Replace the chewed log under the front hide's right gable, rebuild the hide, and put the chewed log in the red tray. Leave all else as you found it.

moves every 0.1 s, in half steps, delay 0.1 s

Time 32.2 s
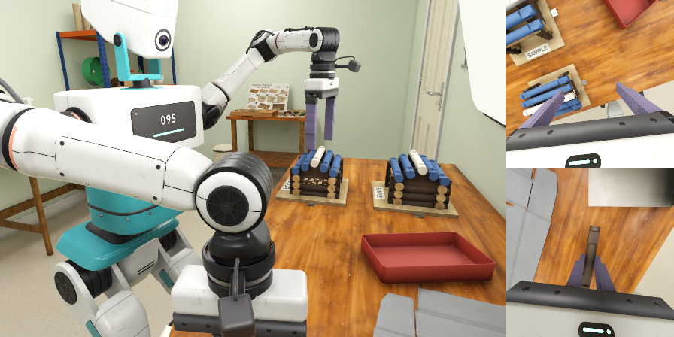C517 R497592320500600500400500509023e425511336 L546550472500600500449500414128e511481538

R491460505500466500500
R488462504500466500500
R488460502500466500500
R490460503500466500500
R491460505500464500500
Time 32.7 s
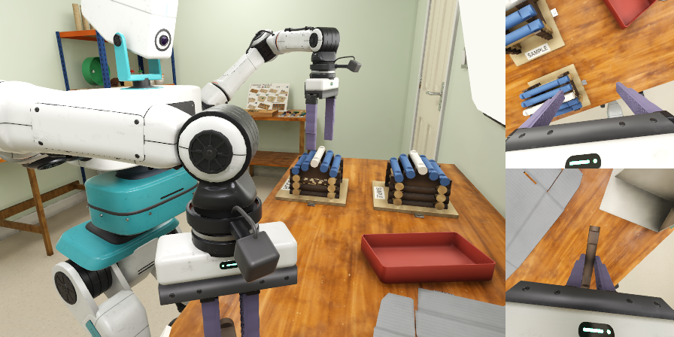C517 R494580321500600500403500475023e421507335 L546550472500600500449500414128e511481538

R488462504501464502500
R488462504500466500500
R490460503500468500500
R489460506500466500500
R489462506500466500500
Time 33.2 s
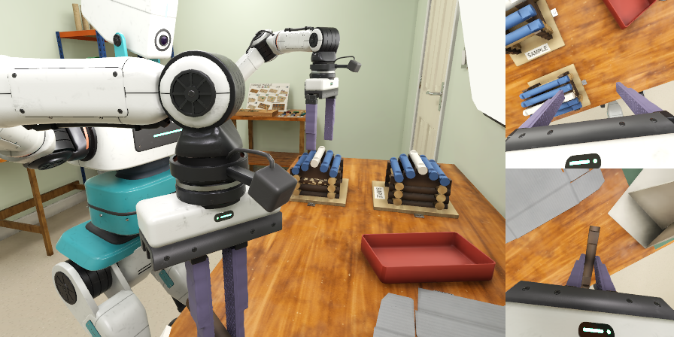C517 R491569322500600500417500445023e417504335 L546550472500600500449500414128e511481538

R488462504500466500500
R490460503501466502500
R490462503499466503500e495484507
R491464505498468501500e492484506
R492472502500476500500e493488504
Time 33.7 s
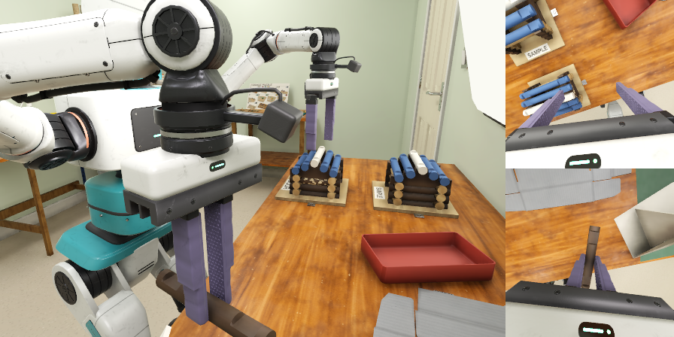C517 R488559323500600500440500420023e415501336 L546550472500600500449500414128e511481538

R494482501500484500500
R498492501500492500500
R500498500
R500500500
hold
B499500501
B495500506
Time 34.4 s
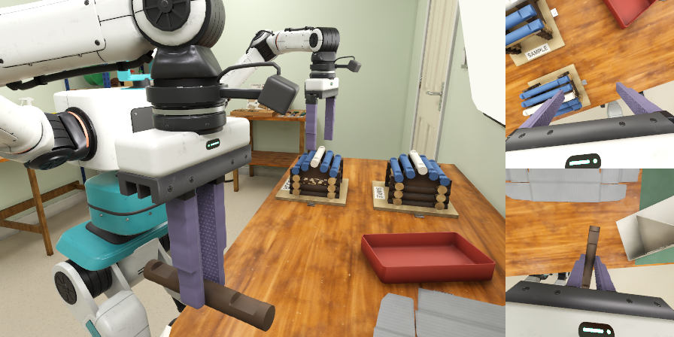C517 R487555323500600500449500414023e414499337 L546550472500600500449500414128e511481538

B487500516
B477499528
L497498504 B468499539
R501498502 L497498504 B460498549
B453498557
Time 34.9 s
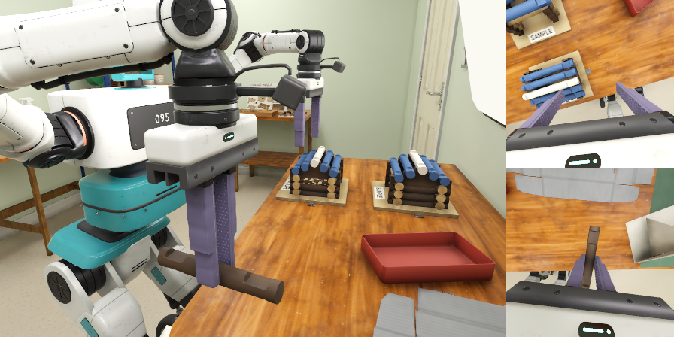C517 R490555334500600500456500410023e416499341 L536550487500600500456500410128e496481550

R501498502500498500500 B447497564
B443496570
L498500501 B441496574
R500500500499500498500 B439496575
B439496575
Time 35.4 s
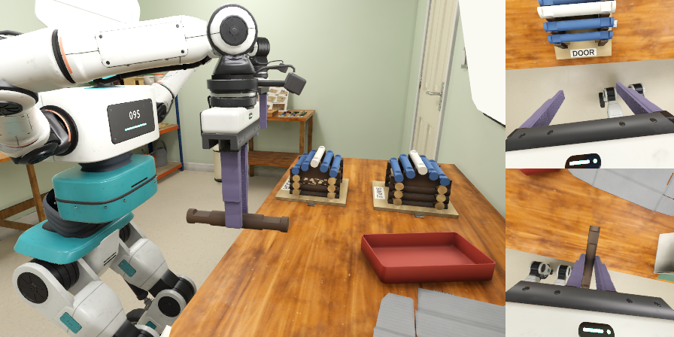C517 R494555369499600500481500402023e421499357 L499550529500600500480500402128e444481580

L500498500 B440496574
B443496570
B448496565
B454497558
B460498549
